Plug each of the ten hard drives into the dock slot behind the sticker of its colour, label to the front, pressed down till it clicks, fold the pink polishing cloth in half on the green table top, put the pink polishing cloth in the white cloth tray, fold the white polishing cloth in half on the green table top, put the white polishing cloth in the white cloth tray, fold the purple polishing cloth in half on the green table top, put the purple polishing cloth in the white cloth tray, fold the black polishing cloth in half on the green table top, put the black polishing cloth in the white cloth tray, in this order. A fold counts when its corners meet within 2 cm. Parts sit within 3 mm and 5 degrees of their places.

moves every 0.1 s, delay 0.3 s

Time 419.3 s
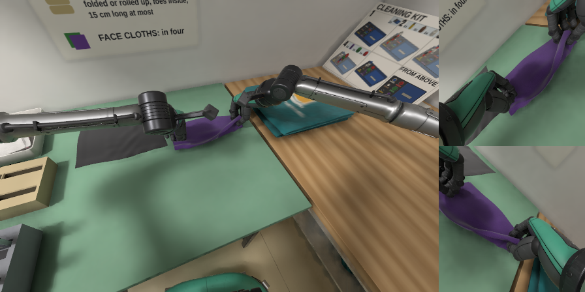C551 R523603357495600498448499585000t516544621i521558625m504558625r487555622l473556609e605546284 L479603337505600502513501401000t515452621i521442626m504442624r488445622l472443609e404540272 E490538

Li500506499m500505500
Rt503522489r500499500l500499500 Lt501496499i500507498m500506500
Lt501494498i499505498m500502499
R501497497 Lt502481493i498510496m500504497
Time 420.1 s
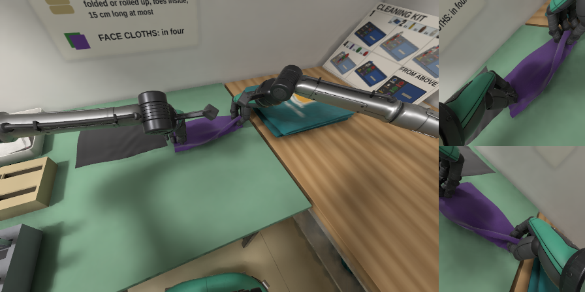C551 R523601356495600498448499585000t516544622i520559625m505557625r487553622l472555609e606546284 L479603337505600502513501401000t514453624i523448626m504449625r488453622l472451610e404540272 E490538

R505497486 Lt506473486
R505501485 Lm501511495
R505504485 Lm500511495
R503506487
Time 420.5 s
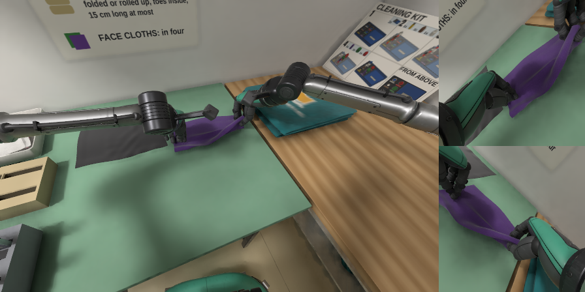C551 R525599351495600498448499585000t516544622i520559625m505557625r487553622l473555609e609545280 L479603337505600502513501401000t513448623i522450625m504447626r488453622l472451610e404540272 E490538

R503506489
R501504493
hold
hold
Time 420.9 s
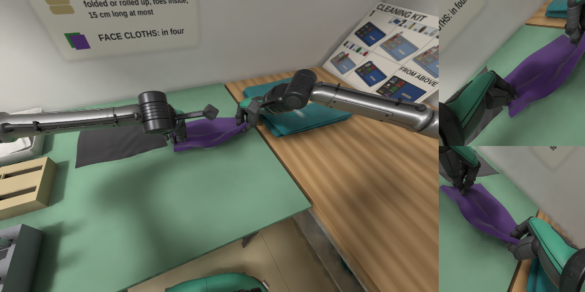C551 R527601346495600498448499585000t516544622i520559625m505557625r487553622l473555609e612545277 L479603337505600502513501401000t513448623i523450625m504448626r488453622l472451610e404540272 E490538

R500500500
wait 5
R501501498t503520490i500484494 L500496500
R501502497t501509496i501490497m500497498r500503500l500503500 L500491500
R502501496t500495501i501498499m499501499r500507500l500507500 L500487500t504483492i497511495m501507497r500497500l500498500
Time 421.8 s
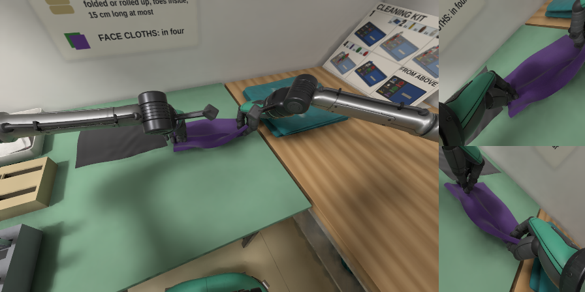C551 R527601345495600498448499585000t516544622i520559625m505557625r487553622l473555609e612545277 L479603337505600502513501401000t513448623i523450625m503448626r488453622l472451610e404540272 E490538

R502500496t499489503i500502500m499503500r500507500 L500486499t503497498i498506498m501504498l500497500
R502498495t499485503i500506500m500507501r500508500l500507500 L500486500t503508500i500494500m500496499r500493500l500492500
R502497494t499490502i500505501m500504501r500504500 L499487502t502508501i500499500m500502499r500497500l500497500
R503496494t500492500i500506500m500506500r500507500l500507500 L498490503t502513501i501493501m500496500r500493500l500495500
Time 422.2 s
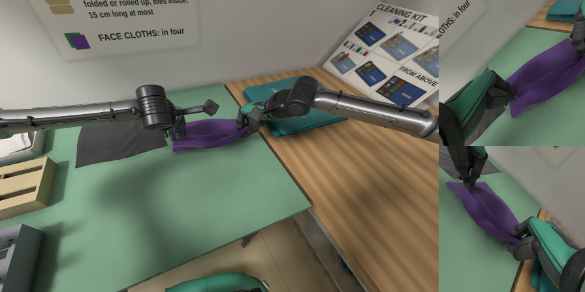C551 R528602343495600498448499585004t516539623i521558625m504559624r487559622l472560609e613545276 L479599337505600502513501401000t513449623i521450626m504447626r488451622l472449610e404538272 E490538

R503495494t500499500i500502500m500502500r500502500l500503500 L498492504t501511502i500495501m500498501r500497500
R502492494t500495500i500506500m500506500r500506500l500506500 L498494505t501514501i501490501m500492500r500492500l500495499
R501489495t500498500i500502500m500502500r500502500l500503500 L497496506t500504500i500497500m500498500r500498500l500497500
R500485500t500494500i500506500m500506500r500506500l500506500 L497498506t501507500i499494500m500494500r500493500l500493500
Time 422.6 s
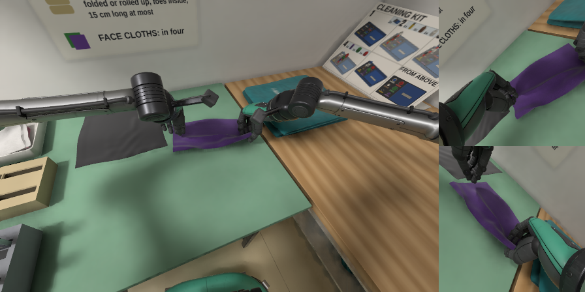C551 R529600340495600498448499585022t515528624i521565625m504565625r487566622l472567609e615545274 L479594338505600502513501401003t514462624i522444626m503444626r488444622l473442609e403536272 E490538

R498482505t500498500i500501500m500502500r500502500l500502500 L497499507t501502501i498498499m501498500r500497500l500496500
R495483512t500493500i500506500m500506500r500507500l500506500 L497500507t501507501i499493499m501493500r500492500l500492500
R492486517i500505500l500505500 L497500506t501511501i500489500m500489500r500491500l500490500
R494493512m500504500 Lt500510500i500490500m500489500r500490500l500490500
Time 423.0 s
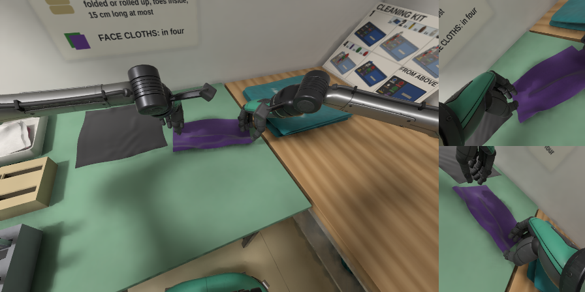C551 R529595341495600498448499585032t515524624i521570625m504571625r487571622l472573609e615543274 L478593341505600502513501401015t514468624i521438626m504439626r488438622l473436609e404536272 E490538

R498497505
Lm500498500l500497500
Lt500501500
R500500501 L500500501t500502500i500499500m500499500r500499500l500498500
